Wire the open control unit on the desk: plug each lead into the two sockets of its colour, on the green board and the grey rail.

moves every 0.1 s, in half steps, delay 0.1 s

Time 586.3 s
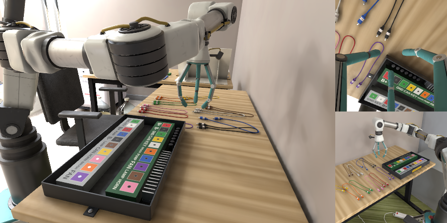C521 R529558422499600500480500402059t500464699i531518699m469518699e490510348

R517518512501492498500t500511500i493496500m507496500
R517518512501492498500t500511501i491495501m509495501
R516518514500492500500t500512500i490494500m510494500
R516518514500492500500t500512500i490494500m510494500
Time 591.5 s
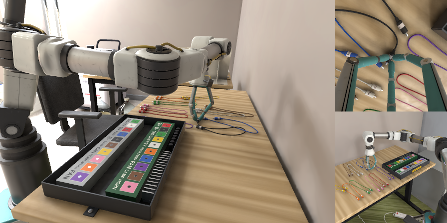C521 R536583447501600500403501523009t500488700i509506700m491506700e498521369

R501498504499510502500m501491498
R502488501501498503500t500509497m500491498
R503478497505480504500
R507472492511462506500t500505498i500497499m500494498
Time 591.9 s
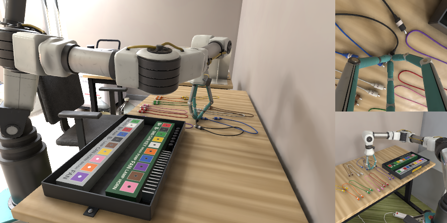C521 R535581448499600500404499528003t500494698i508503699m490500699e498521369

R509474486516440508500t500496501i501502500m500503500e490488463
R511480481523424508500t500494501i502503500m499506500
R512490479527414507500t500494501m500506501
R514496477530412504500t500496501i502502501m499504501
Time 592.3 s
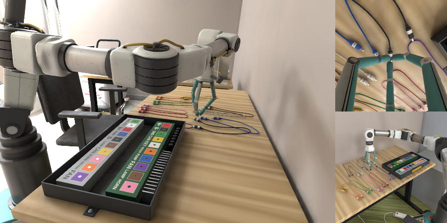C521 R536576445493599510401494489008t500490699i509505699m490504699e497519365

R514498477534410501500
R514498477537410498500t500498500i502502500m498501500
R514498477540410495500
R514500477543412492500t500498500i502501500m498501500
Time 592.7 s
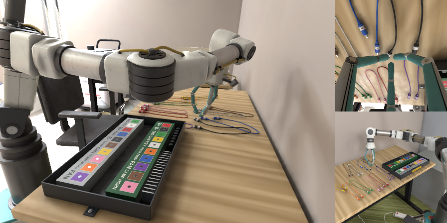C521 R538575442482595524422502437014t500487699i511507700m488506700e495522359

R514500477544414488500
R512502479546416484500t500498500i502501500m499501500
R512500479549418481500i501501500
R514500477552418478500i501501500m499501500
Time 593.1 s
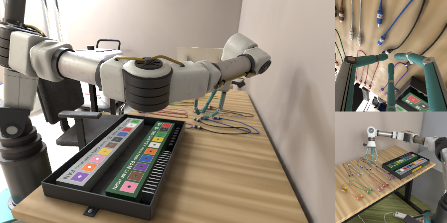C521 R539574438472588538466528410018t500485699i513508700m487507700e493526356

R514500477553420476500t500499500
R512502479554424472500t500499500i501501500m499501500
R510502482552434474500t500499500
R510502482545444475500
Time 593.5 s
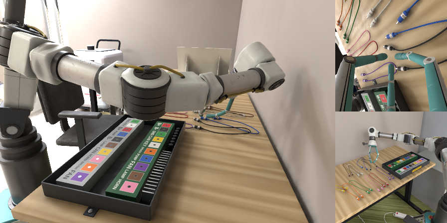C521 R541573435463578551515559421020t500483699i514508700m486508700e492530355

R508502488534458480500m499500500
R506502494524472485500
R503502499513484492500
hold
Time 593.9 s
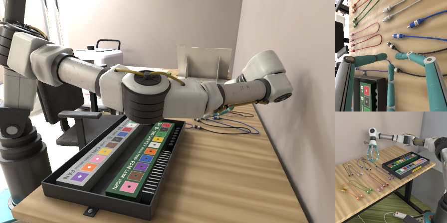C521 R542572432459571557540570441021t500483699i515509700m485509700e492533356

hold
hold
hold
R499508508
R496512518
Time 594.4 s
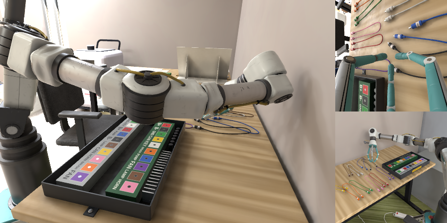C521 R542572432458571557542570443021t500483699i515509700m485509700e492533357

R491520533
R486526546
R482534553
R482538553
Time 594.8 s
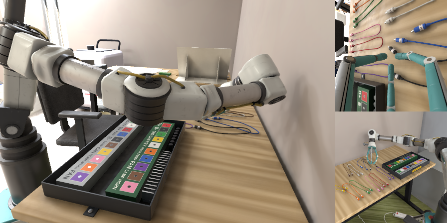C521 R540575438458571557542570443021t500483699i515509700m485509700e492534358

R483538543500498500500
R487536531
R493528519
R496518511
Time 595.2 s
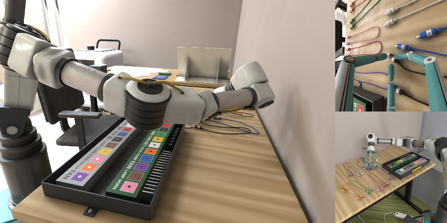C521 R537582445458571556542570443021t500483699i515509700m485509700e492538360

R498514506
R499512504t500503500i497498500m503499500
R501512503t500505500i496497500m505497500
R501512503t500505500i496498500
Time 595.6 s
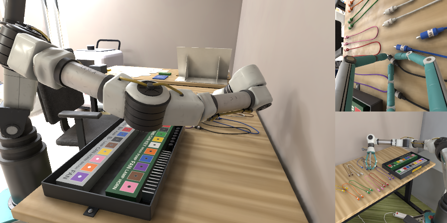C521 R536583446458571557542570443017t500485699i513507699m486507699e491539360

Rt500502499i497499499m503499499
Rt500503498i493498497m506499497
R501502504
R501494503t500504499i493498498m507498498
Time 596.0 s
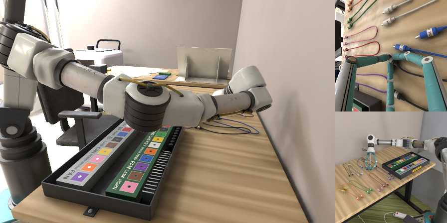C521 R537584446458571557542570443010t500489698i511504698m489504698e491540360

R501486503
R499480502m508498498
R496468501499496502500t500501500i492498498
R489454496499492502500
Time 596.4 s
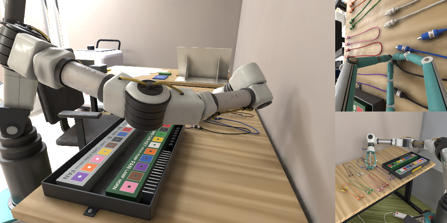C521 R536581446458571556543570443009t500491698i511504699m489504699e492539360

R474440489499482504500
R457436479501470504500
R437446469501456509500
R422462462504448512500e503476492
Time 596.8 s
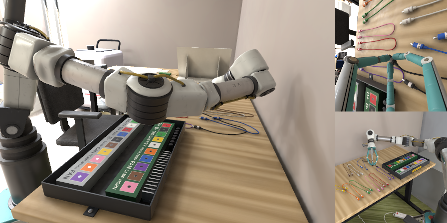C521 R530570443449570550548571449009t500491698i511504699m489504699e493535361

R411484458507442517500e500476487
R408498455510440520500m508499498e498472480
R415510460512446521500e499470478
R429514467512456521500i491499497e499466478
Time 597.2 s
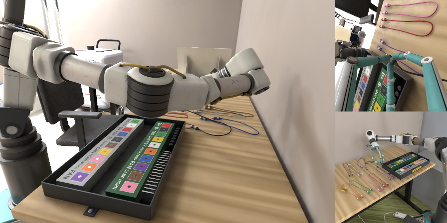C521 R512566434428562531555578472009t500491698i511504699m489504699e493531360

R449514476511470517500e498472480
R469516485507482511500i492499498e496482486
R485522495504490506500e497496490
R496526501501496503500
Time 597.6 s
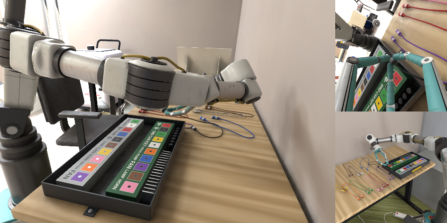C521 R503568428418553521552585486009t500491698i511505699m489505699e494526358

R499530504i491498497
R501528503i493499498m506499498
R501524503i498500499m502500499
R501520503t500499500i501500500m499500500
